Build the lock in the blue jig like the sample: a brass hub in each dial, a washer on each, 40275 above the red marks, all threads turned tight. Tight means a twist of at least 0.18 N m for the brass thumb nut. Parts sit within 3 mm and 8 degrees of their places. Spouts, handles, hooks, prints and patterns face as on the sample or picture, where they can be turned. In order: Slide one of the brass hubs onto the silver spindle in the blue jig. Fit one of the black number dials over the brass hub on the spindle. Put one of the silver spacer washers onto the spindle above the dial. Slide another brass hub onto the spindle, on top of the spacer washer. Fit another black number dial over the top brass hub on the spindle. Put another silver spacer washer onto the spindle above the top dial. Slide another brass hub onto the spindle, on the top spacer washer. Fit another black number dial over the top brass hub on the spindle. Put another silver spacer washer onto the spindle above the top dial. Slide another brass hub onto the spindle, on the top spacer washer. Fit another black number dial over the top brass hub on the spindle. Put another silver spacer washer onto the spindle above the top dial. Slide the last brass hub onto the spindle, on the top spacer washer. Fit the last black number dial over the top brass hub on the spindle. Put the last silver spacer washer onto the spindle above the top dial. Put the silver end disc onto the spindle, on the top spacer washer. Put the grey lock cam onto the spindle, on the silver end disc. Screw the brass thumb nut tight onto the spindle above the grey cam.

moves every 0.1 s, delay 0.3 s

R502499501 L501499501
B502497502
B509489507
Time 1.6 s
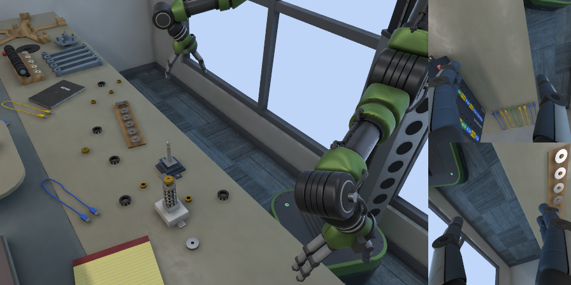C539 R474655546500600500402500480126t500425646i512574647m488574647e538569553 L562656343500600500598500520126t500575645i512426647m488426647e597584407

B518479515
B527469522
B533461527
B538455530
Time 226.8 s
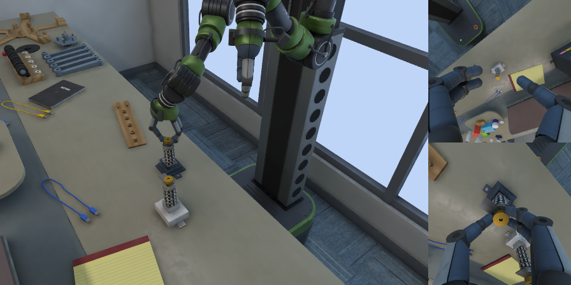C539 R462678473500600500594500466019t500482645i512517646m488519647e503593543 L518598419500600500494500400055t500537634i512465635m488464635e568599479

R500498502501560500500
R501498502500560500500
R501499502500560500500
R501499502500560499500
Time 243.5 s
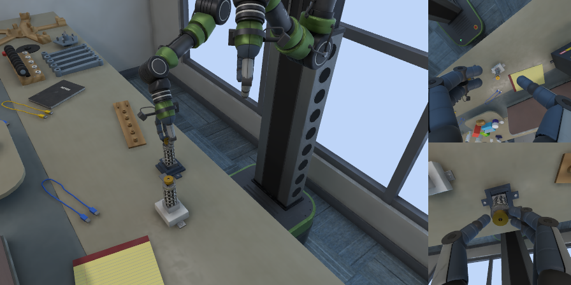C539 R462679472500600500454500589038t500472645i512527646m488527647e500597556 L518598419500600500494500400055t500537634i512465635m488464635e568599479

hold
R500490502500497500500t500493500i500508500m500507500
R499481505500492500500
R496475511500479500500
R493476518500466500500i500503500
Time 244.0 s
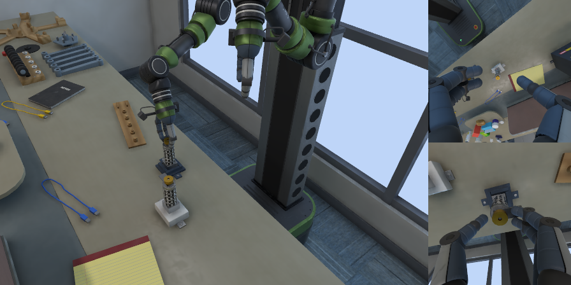C539 R462678472500600500453500588042t500470646i512529647m488529647e500597557 L518598419500600500494500400055t500537634i512465635m488464635e568599479

R491481523500456500500
R490486526500450500500
R490490528500448500500m500501500
R490492528498448502500
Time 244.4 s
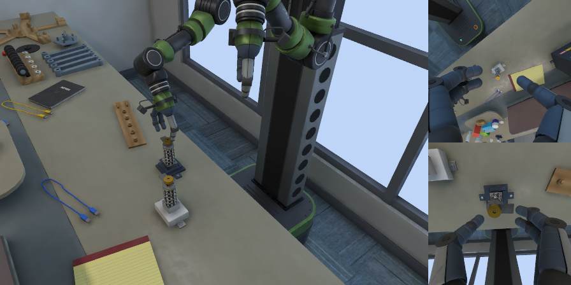C539 R460671476499600500430499571054t500464646i512535646m488535647e499597557 L518598419500600500494500400055t500537634i512465635m488464635e568599479

R491493528495449506500
R492495528490451511500
R494497528488452516500
R493497528488453520500
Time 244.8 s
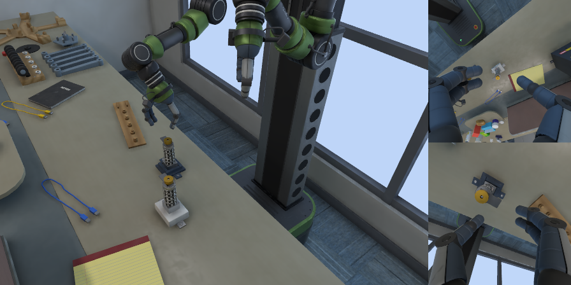C539 R457668485497600497403498523054t500464646i512535646m488535647e496596556 L518598419500600500494500400055t500537634i512465635m488464635e568599479

R493498528491453522500
R492498528495452523500
R492498527501452522500
R491498527507452521500
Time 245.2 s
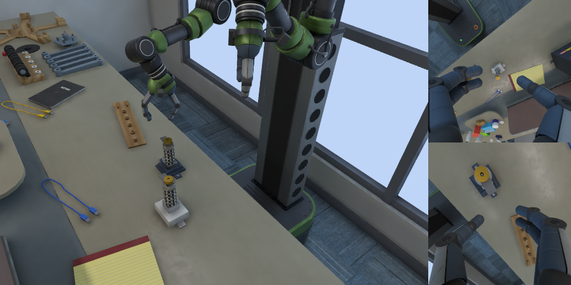C539 R454667493484597479406479473054t500464646i512535647m488535647e502599564 L518598420500600500494500400055t500537634i512465635m488464635e568599479

R491498528512452519500
R490499528515451516500
R490499528518452511500
R490499527521452507500
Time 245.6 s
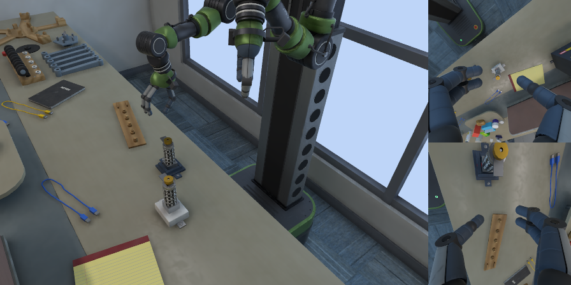C539 R450667501475593471439462431054t500464646i512535647m488535647e508600571 L518598419500600500494500400055t500537634i512465635m488464635e568599479

R489498526523453501500
R489499525524454496500
R489499525524454492500
R489499525522453489500
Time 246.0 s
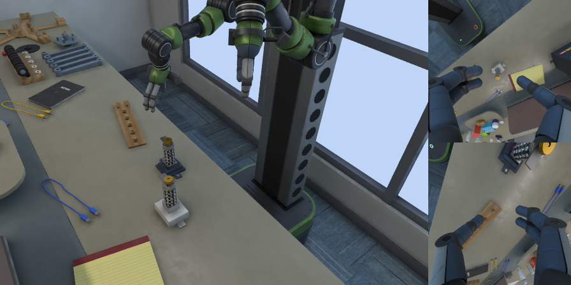C539 R447667510480595478487475404054t500464646i512535646m488535647e510600572 L518598420500600500494500400055t500537634i512465635m488464635e568599479

R490499527517452490500
R489499528512450493500
R490499530507448497500
R490499530503448499500
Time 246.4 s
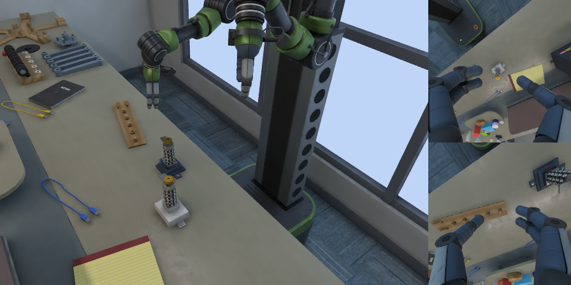C539 R443667517496600495535497406054t500464646i512535646m488535647e507600569 L518598419500600500494500400055t500537634i512465635m488464635e568599479

R491500530501449500500
R491501528501453501500
R492502524500459501500
R493503519500466501500
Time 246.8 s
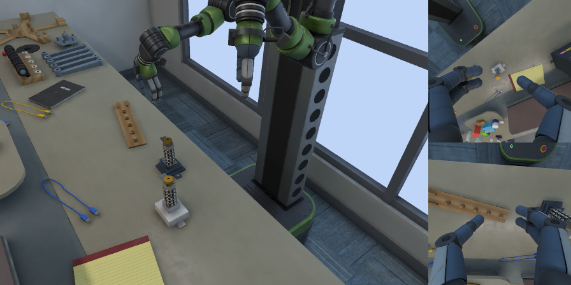C539 R440667526501600500579499439054t500464646i512535647m488535647e513600577 L518598420500600500494500400055t500537634i512465635m488464635e568599479

R495505514500474501500
R496505510500482501500
R498504507500489501500
R500502504
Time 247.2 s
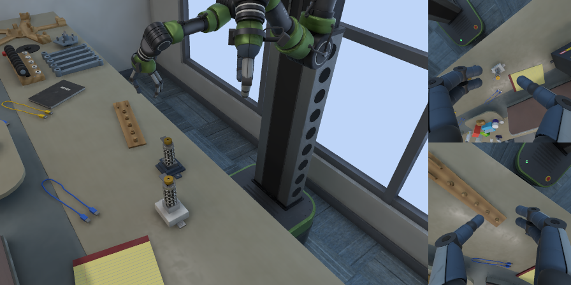C539 R437668533501600500597499476054t500464646i512535647m488535647e520600583 L518598420500600500494500400055t500537634i512465635m488464635e568599479

R501501502
hold
hold
hold
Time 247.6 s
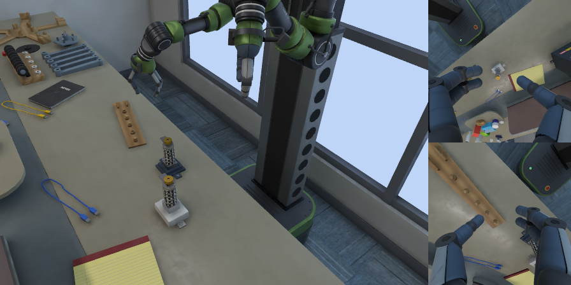C539 R436669534500600500599500485054t500464646i512535646m488535647e521600584 L518598420500600500494500400055t500537634i512465635m488464635e568599479

hold
R501500500
hold
hold
